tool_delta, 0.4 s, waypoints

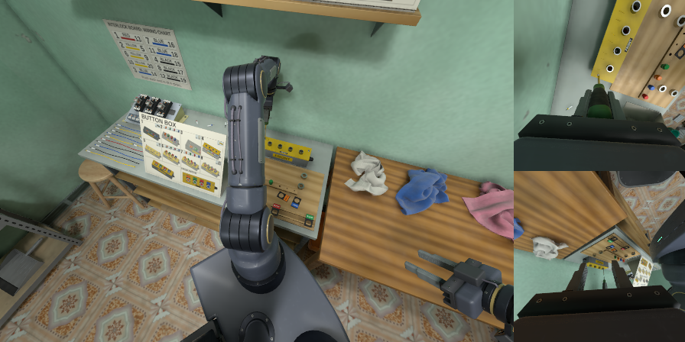R 414 524 80, -35 71 61, -86 0 -50, 45. L 42 567 700, -2 100 -2, -8 -3 -100, 29. Base. Head 60 55. Camera 1558, 0 82 57, 100 0 0

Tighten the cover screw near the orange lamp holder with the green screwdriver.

R500500500500499500500 L500500500498503391471 B500500500
